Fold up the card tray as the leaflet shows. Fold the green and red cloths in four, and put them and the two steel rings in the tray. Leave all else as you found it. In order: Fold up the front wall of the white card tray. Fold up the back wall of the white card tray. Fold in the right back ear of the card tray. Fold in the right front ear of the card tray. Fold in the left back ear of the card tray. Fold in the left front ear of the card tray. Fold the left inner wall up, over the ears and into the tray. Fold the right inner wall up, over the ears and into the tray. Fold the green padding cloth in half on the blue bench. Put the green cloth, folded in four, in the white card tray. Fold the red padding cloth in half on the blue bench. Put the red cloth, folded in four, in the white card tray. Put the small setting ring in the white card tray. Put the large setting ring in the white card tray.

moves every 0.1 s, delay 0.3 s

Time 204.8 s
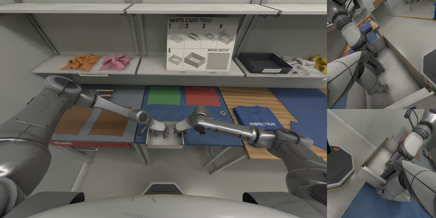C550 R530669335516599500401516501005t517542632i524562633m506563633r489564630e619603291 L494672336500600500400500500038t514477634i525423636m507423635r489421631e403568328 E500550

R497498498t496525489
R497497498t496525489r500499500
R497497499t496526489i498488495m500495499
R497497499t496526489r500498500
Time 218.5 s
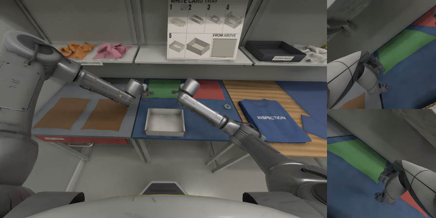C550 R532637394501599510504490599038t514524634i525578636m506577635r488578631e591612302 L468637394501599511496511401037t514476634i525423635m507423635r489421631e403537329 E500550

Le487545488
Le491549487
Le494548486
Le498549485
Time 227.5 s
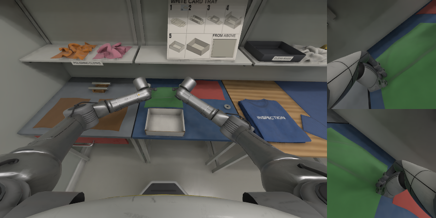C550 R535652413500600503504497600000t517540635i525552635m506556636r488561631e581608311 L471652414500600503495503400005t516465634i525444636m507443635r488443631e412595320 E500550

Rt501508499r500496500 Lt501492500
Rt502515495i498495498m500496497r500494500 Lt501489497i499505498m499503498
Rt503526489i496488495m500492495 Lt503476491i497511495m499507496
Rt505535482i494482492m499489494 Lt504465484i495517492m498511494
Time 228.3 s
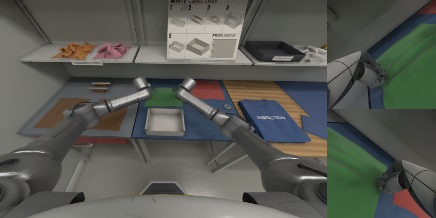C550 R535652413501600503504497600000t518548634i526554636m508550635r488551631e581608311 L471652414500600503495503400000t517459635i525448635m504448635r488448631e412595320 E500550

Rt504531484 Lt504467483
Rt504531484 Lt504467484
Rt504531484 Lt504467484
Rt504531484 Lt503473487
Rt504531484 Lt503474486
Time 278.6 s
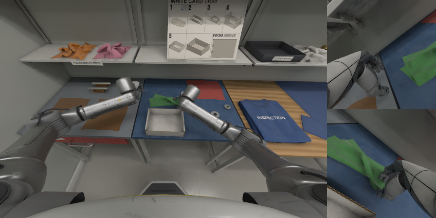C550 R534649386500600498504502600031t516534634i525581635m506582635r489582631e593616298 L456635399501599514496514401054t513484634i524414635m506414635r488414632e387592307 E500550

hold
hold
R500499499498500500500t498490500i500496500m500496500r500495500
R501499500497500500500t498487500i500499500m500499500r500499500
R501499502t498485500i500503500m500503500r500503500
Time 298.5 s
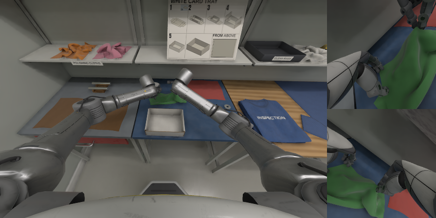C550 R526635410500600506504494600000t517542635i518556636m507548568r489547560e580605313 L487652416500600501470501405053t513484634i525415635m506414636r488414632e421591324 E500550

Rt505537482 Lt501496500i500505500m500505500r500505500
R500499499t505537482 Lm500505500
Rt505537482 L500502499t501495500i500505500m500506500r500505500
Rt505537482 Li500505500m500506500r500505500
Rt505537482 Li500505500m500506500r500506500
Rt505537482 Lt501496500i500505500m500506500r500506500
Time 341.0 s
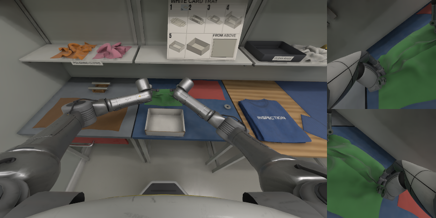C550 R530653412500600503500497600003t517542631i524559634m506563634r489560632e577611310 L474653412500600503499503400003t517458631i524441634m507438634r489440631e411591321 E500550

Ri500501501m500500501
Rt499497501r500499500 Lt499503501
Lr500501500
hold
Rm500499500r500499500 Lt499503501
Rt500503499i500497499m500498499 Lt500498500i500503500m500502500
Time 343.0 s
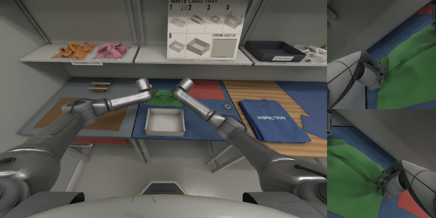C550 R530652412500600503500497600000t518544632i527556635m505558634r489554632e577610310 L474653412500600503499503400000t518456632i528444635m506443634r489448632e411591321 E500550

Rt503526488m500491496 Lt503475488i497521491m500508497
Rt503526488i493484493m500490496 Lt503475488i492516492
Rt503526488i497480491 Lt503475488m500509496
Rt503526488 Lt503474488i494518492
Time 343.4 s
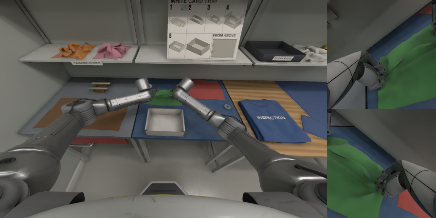C550 R530652412500600503500497600000t518545632i528556635m505557635r489552632e577610310 L474652412500600503499503400000t518455632i529445635m506444634r489449632e411591321 E500550

Rt503526487i501477490 Lt503474488i495519491
Rt503526487 Lt503474488i496520491m499509496
Rt503526487 Lt503474488
Rt503526487 Lt503474488m499510496
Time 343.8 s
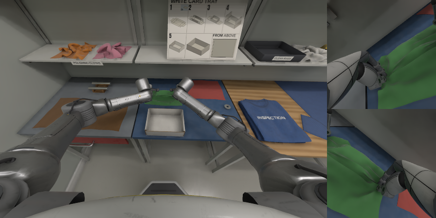C550 R530652412500600503500497600000t518545632i521560636m505555635r489551632e577610310 L474652412500600503499503400000t518455632i525443636m506445634r489449632e411591321 E500550

Rt503526487 Lt503474488i492518492
Rt503526487 Lt503473487
R500498499t503526487 L500499499t503473487
R500493499502500500500t503526487 L499494498502500500500t503473487m500510495
R501489499505500500500t503526487 L499489498505500500500t503473487e494497499
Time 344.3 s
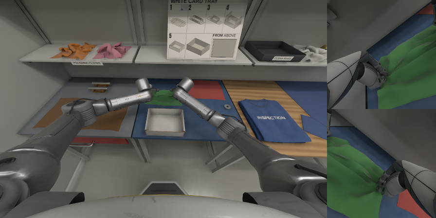C550 R530652412500600503500497600000t518546632i523559636m505555635r489551632e577610310 L474652412500600503499503400000t518455633i528445636m506445635r489449632e411591321 E500550

R501486499506500500500t503526487 L499486498506500500500t503472487i493519492
R502486499505500500500t503526487 L499486499505500500500t503472487
R502487499505500500500t503526487e505498500 L499488499505500500500t503472487i493520491m500511495
R501488499505500500500t503526487e505498500 L499488499505500500500t503471486i495522490
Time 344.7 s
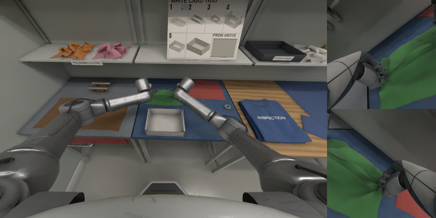C550 R530649412500600507500493600000t518546632i524559636m505555635r489551632e578611309 L473649412500600508499508400000t518455633i528445636m506445635r489449632e409591320 E500550

R501488499505500500500t503526487 L499488499505500500500t503471486
R501490499504500500500t503526487 L499489499504500500500t503471486m498512494
Rt503526487m500491495 Lt503471486
R500498500t503526487 Lt503470486
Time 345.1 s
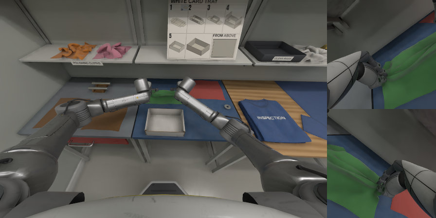C550 R530645412500599513500487599000t518546632i524559636m505555635r489551632e581611308 L473645412500599514499514401000t518455633i527444636m507445636r489449632e406590320 E500550

Rt503526487 Lt503470486
Rt503526487m501491495 Lt503471486
Rt503526487 Lt503471485
Rt503526487 Lt503471485
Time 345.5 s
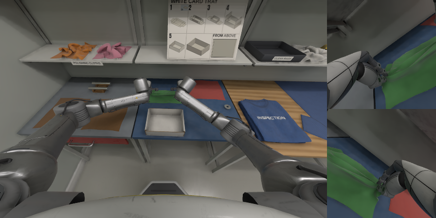C550 R531642413500599517500483599000t518546632i524559636m505555635r489551632e582611307 L473643412500598517499517402000t518455633i527445636m505445636r489449632e405590319 E500550

Rt503526487 Lt503471485
R500498499t503526487 L500498499t503471486
R500492500503500500500t503526487 L500492500503500500500t503471486
R500485501506500500500t503526487 L500485501506500500500t503471486
R500481501507500500500t503526487 L499481501507500500500t503471485
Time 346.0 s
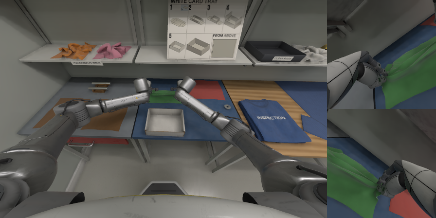C550 R531642413500599517500483599000t518546632i524559636m506555635r489551632e582611307 L473643412500599517499517401000t518455633i527445636m505445636r489449632e405590319 E500550

R500481501508500500500t503526487 L499481501507500500500t503471485
R501481502508500500500t503526487 L499482501508500500500t503471486
R501482503507500500500t503526487 L499483503508499500500t503471486
R501483505507500500500t503526487 L499483505507500500500t503471486e500497502
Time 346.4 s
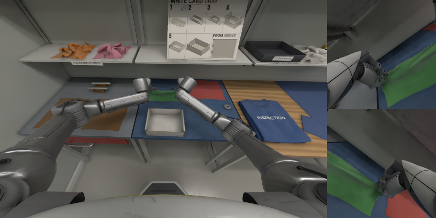C550 R530636414500597525500475597000t518546632i524559636m506555635r489551632e583612307 L473636413501597525499525403000t518455633i527445636m505445636r489449632e404590319 E500550

R500484507507500500500t503526487 L499484507507500500500t503471485e501496503
R501485509507500500500t503526487 L499485510507500500500t503471485
R500486511507500500500t503526487 L500486512507500500500t503471485
R501488513507500500500t503526487 L500487513506500500500t503471486
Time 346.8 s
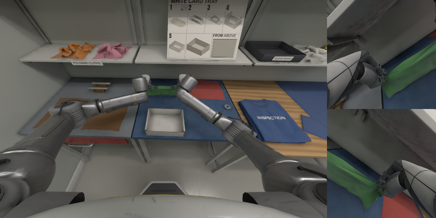C550 R531629416500594535500465594000t518546632i524559636m506555635r489551632e584612307 L472629416500593535499535407000t518455633i527445636m505445636r489449632e402590318 E500550

R501490515506500500500t503526487 L499490514506500500500t503471486
R500493516505500500500t503526487 L500493516505500500500t503471486
R500497517504500500500t503526487e493492509 L499497517504500500500t503471486
R501499518504500500500t503526487 L500498517504500500500t503471486
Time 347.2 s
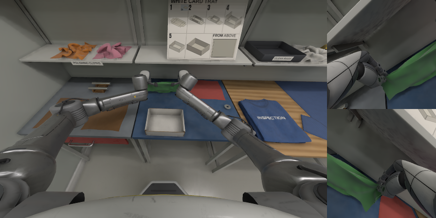C550 R531624422501590544500456590000t518546632i524559636m506555635r489551632e583611308 L472624422500590544499544410000t518455633i528445636m505445636r489449632e403589319 E500550

R501499517t503526487 L500500516503500500500t503471486
R501499510502500500500t503526487 L499499511502500500500t503471486
R500498503t503526487 Lt503471486
Rt503526487 Lt503471486
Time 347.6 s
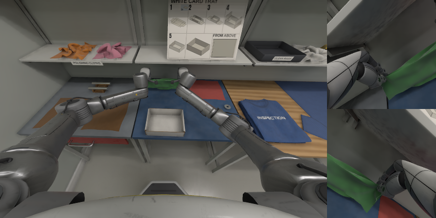C550 R531623430501587549500451587000t518546632i524559636m506555635r489551632e580608311 L472623430500587549499549413000t518455633i527445636m505445636r489449632e407589321 E500550

Rt503526487 L500499498t503471486
Rt503526487 Lt503471486
Rt503526487 Lt503471486
Rt503526487 Lt503471486
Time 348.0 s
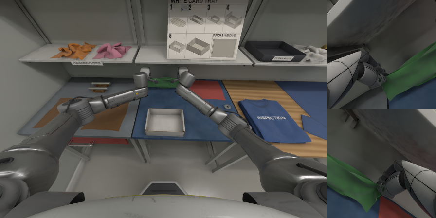C550 R531622432501587550500450587000t518546632i524559636m506555635r489551632e579607312 L472623432501587550499550413000t518455633i528445636m505445636r489449632e409589321 E500550

Rt503526487 Lt503471486
Rt503526487 Lt503471486
Rt503526487 Lt503471486
Rt503526487 Lt503471486
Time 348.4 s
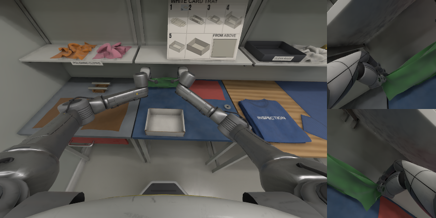C550 R531623432501587550500450587000t518546632i524559636m506555635r489551632e579607312 L472623432501587550499550413000t518455633i528445636m505445636r489449632e409589321 E500550

Rt503526487 Lt503471486
Rt503526487 Lt503471486
Rt503526487 Lt503471486
Rt503526487 Lt503471486
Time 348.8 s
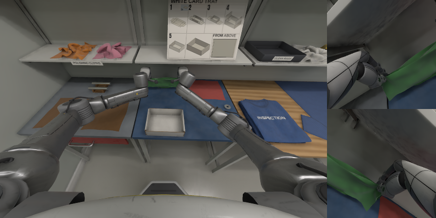C550 R531623432501587550500450587000t518546632i524559636m506555635r489551632e579607312 L472623432501587550499550413000t518455633i528445636m505445636r489449632e409589321 E500550

Rt503526487 Lt503471486
Rt503526487 Lt503471486
Rt503526487 Lt503471486
Rt503526487 Lt503471486
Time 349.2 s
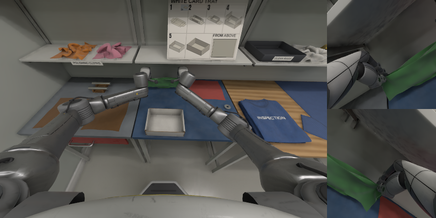C550 R531623432501587550500450587000t518546632i524559636m506555635r489551632e579607312 L472623432501587550499550413000t518455633i528445636m505445636r489449632e409589321 E500550

Rt503526487 Lt503471486
R500500498t503526487 L500500498t503471486
R500506497t503526487 L500506498t503471486
R501512496t503526487 L500512497t503471486e505505500
R501514493t503526487 L500515494t503471486e503506498
R501513490t503526487 L499514490t503471486
R500511486t503526487 L500511487t503471486
R500508484t503526487 L500508485t503471486
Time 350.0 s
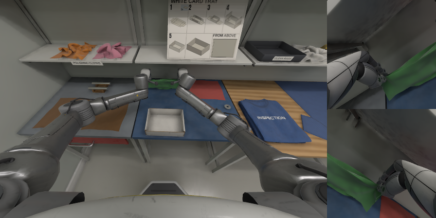C550 R531626431501587550500450587000t518546632i524559636m506555635r489551632e578608311 L472626431501587550499550413000t518455633i528445636m505445636r489449632e409591321 E500550

R501508484t503526487 L500507483t503471486
R501508484t503526487 L500507484t503471486
R501509484t503526487 L500508484t503471486
R500508484t503526487 L500508484499500500500t503471486
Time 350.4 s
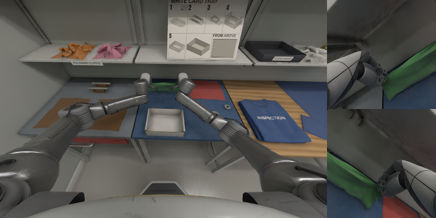C550 R531631426501587550500450587000t518546632i524559636m506555635r489551632e580613307 L472632426500587550499550413000t518455633i528445636m505445636r489449632e408594318 E500550

R500508484498500500500t503526487e505505493 L500508484498500500500t503471486e495503496
R501508484497500500500t503526487e506504495 L500508484498500500500t503471486
R501507484497500500500t503526487e504504494 L500508485498500500500t503471486
R500507484t503526487e503505493 L500508484497500500500t503471486
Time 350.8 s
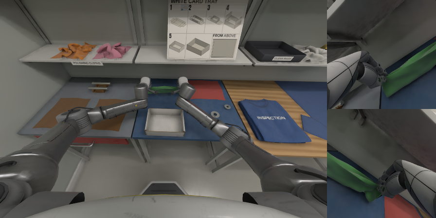C550 R531635419501587549500451587000t518546632i524559636m506555635r489551632e582617302 L472635420501587549500549413000t518455633i528445636m505445636r489449632e405598315 E500550

R500507485498500500500t503526487 L500508484497500501500t503471486
R501508485497500500500t503526487 L500509484497500501500t503471486
R501508485496500500500t503526487 L500508485497500500500t503471486
R500509484496500500500t503526487 L499508485496500500500t503471485
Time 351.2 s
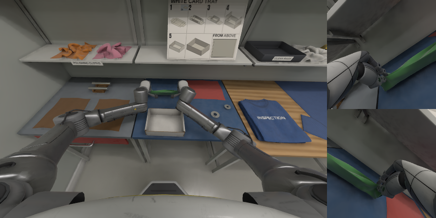C550 R531639413501589546500454589000t518546632i524559636m506555635r489551632e584619298 L472639413501589546500546411000t518455633i528445636m505445636r489449632e402599312 E500550

R500509485495500500500t503526487 L500508485495500500500t503471485
R500508485494500500500t503526487 L500508485494500500500t503471486
R501508485494500500500t503526487 L500508486494500500500t503471486
R500508486494500500500t503526487 L500508486494500500500t503471486e498498500
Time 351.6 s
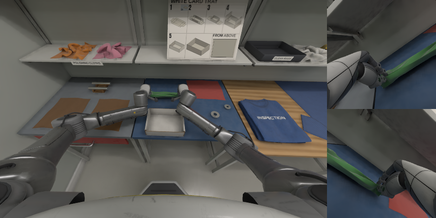C550 R531643406500591541500459591000t518546632i524559636m506555635r489551632e586622295 L472643407500591542499542409000t518455633i528445636m505445636r489449632e400601310 E500550

R500508486494500500500t503526487 L500508485494500500500t503471486e498497501
R500507486494500500500t503526487 L500507486493500500500t503471486
R501507486493500500500t503526487 L500507486493500500500t503471485
R501506487493500499500t503526487 L500506487494500501500t503471485
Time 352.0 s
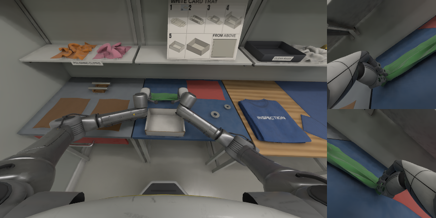C550 R531647401500594534500466594000t518546632i524559636m506555635r489551632e587623293 L472647401501594535499535406000t518455633i528445636m505445636r489449632e399602309 E500550

R501504492t503526487 L500504491496500501500t503471486
Rt503526487 Lt503471486
Rt503526487 Lt503471486
R500499499t503526487 Lt503471485
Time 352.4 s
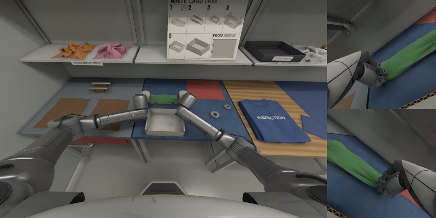C550 R531650395501597525500475597000t518546632i524559636m506555635r489551632e588624291 L472651395500597525499525403000t518455633i528445636m505445636r489449632e398601308 E500550

Rt503526487 Lt503471485
Rt503526488i497478491 Lt503471486m501511494
R501499498499501500500t501515493i499487495m500498498r500507501 L499499498499500500500t501482492i495510496m501503497r500494500
R501499497498501500500t498495500i501507500m500512500r499518502 L499499497498500500500t498504499i498494499m502488500r500483501
R500499496498500500500t496480502i500517500m500520501r500520500 L499499497498500500500t497520501i499482500m501480500r500475500
R500498496498499500500t496477502i499519499m500518500r500521500 L500499496498500500500t496523501i500481498m501482500
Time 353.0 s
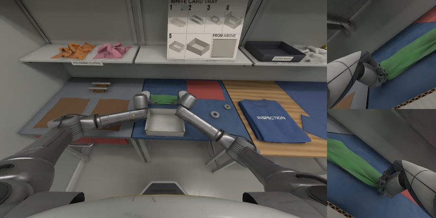C550 R531650394501597524500476597000t518546632i524559636m506555635r489551632e588624291 L472651395500597524499524403000t518455633i528445636m505445636r489449632e398601309 E500550

R500498496498500500500m500513500r500511499 L501498496t497520501i499483499m500486500r500489499
R501498496498500500500t499493500i500506499m500505499r500506499 L501498496498500500500t499507500m500494499r500496499
R501499496498500500500i500501500m500502500 L500498496498500500500i499498500m500497500
R501499496498500500500 L499499496498500500500r500499500
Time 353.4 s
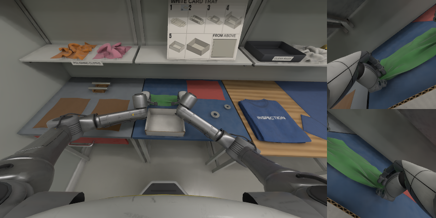C550 R531651393501598521500479598026t515530634i525572636m506573636r489572632e588624291 L472651393500598521499521402025t515470634i526430636m507428636r489426632e397600309 E500550

R500499496498500500500 L499499496498500500500
R500499496498500500500 L500498496498500500500t500499500m500501500
R500498497498500500500 L501498496498500500500
R501498497498500500500 L501499496498500500500
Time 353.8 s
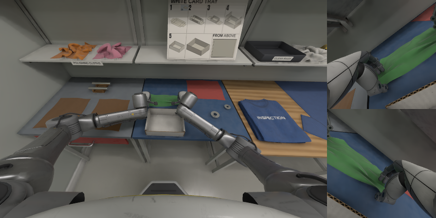C550 R531650392501598518500482598038t514523634i525578635m506578635r489578631e588623292 L472651392500598519499519402039t514477634i525422635m507422635r489422631e396600309 E500550

R501499496498500500500e502497504 L500499496498500500500
R501499496498500500500 L499498497498500500500
hold
L500499499
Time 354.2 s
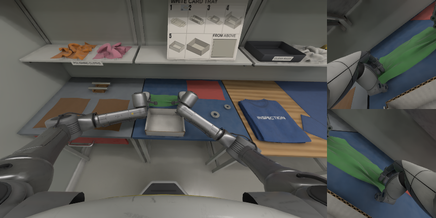C550 R531650391501599516500484599038t514523634i525578636m506578635r489578631e588623292 L472651391500599516499516401037t514476634i525423635m507423635r489422631e396599309 E500550

hold
hold
R499483502498499500500t500499500i500502500m500502500r500502500 L500491500499500500500t500502500i500498500m500497500r500498500
R497469504497498500500t499495500i500505500m500505500r500506500 L500484501t499506500i500494500m500494500r500494500
R494474505497493499500t499492500i500508500m500508500r500509500 L499480501498500500500t499509500i500491500m500491500r500491500e499486508
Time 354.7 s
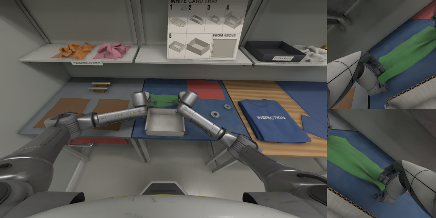C550 R532650390501599514500486599038t514523634i525578636m506578635r489578631e589622293 L471650390500599514499514401037t514476634i525423635m507423635r489422631e396599309 E500550

R491487504499488498500t498490500i500510500m500510500r500510500 L497481501498500500500t498511500i500489500m500490500r500489500e497485508
R490494504500485497500t498489500i500511500m500511500r500511500 L494483500499502500500m500492500
R490496503500484497500t498489500i500511500m500511500r500511500 L491487497499505500500t499505500
R489496503500484498500t498490500i500510500m500510500r500510500 L487488496500506500500i500498500
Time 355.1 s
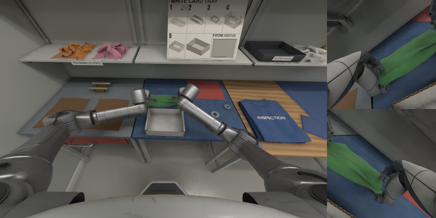C550 R531642391500599511498489599044t514521634i525581636m507581635r489582631e589618298 L471647390500599513499513401044t514479634i525419635m507419635r489418631e395596311 E500550

R489496503500485498500 L485489495501507500500
R490497503500485498500 L485491494501507500500
R490496504500484498500 L485491494501507500500
R489497504500484499500 L484491495501507500500
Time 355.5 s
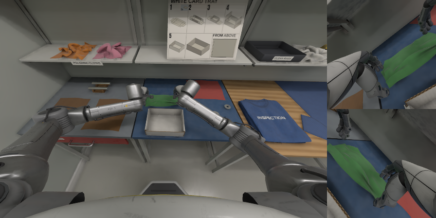C550 R526640393503599510472491596073t511506634i525596636m507596635r489597631e591613302 L467640390501599511494511401063t512489634i525410635m507409635r489409631e390591310 E500550

R489496504500485499500 L484491495501507499500
R490497503500485498500 L484491494500507499500
R490497502501485498500 L485491494501507500500
R490499502501485499500 L486492493501506500500
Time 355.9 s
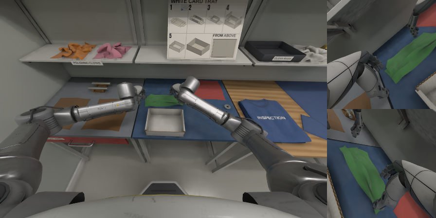C550 R521639395504599511451492587080t511503634i525599636m507599635r489600631e593608306 L461636388502599513483513402064t512489634i525409635m507409635r489409631e382586306 E500550

R490500502501485499500 L487493492501507500500
R490501502501484499500 L487494492500507500500
R490501502501484500500e499486511 L488494491500507499500e487485490
R491500502501485500500 L489494490500507499500e487485491
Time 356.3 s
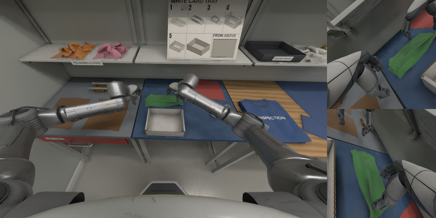C550 R517639397504599512434493575080t511503634i525599636m507599635r489600631e593603310 L455633386503599514474514404064t512489634i525409635m507409635r489409631e374582302 E500550

R491501501502485500500 L489495490501507499500e488488490
R491501501502485500500 L488495490501507500500
R490501501501485499500 L488495490500506500500
R490500502501484499500 L488495491500506500500
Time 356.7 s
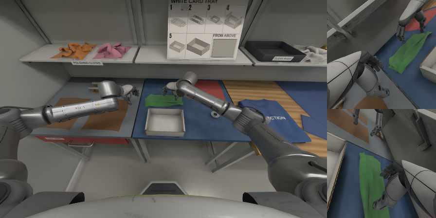C550 R512640398502599515417494555080t511503634i525599636m507599635r489600631e593597314 L449631382506599514464515408064t512489634i525409635m507409635r489409631e367576297 E500550

R491501502501484499500 L488495491500507499500
R491501501501485500500 L489495491501507499500
R490500501501485500500 L489495490501507500500
R490501501501485499500 L488495490500507500500
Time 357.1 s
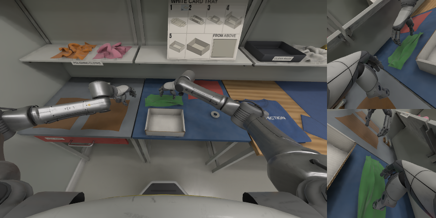C550 R507641399500598517406494534080t511503634i525599636m507599635r489600631e590593318 L444629379507599514455516412064t512489634i525409635m507409635r489409631e362570292 E500550

R492501502501485499500 L489494491500506500500
R495500501501491499500 L494496494500504500500
hold
R501499498500500500500
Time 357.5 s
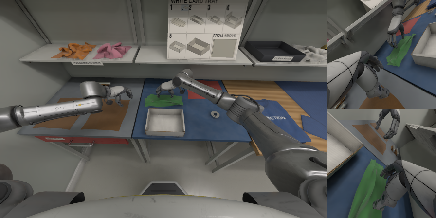C550 R503641401497598519401495512080t511503634i525599636m507599635r489600631e584589322 L439627375509599514446517418064t512489634i525409635m507409635r489409631e358564287 E500550

hold
hold
hold
R499504499499500500500
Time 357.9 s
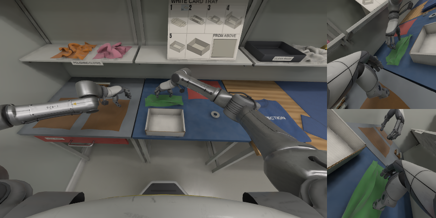C550 R502642401497598519400496504080t511503634i525599636m507599635r489600631e582587324 L437626374510598514443517420064t512489634i525409635m507409635r489409631e357561285 E500550

R497509498
R496511498499500500500
R496511498499500500500
R496511498498500500500
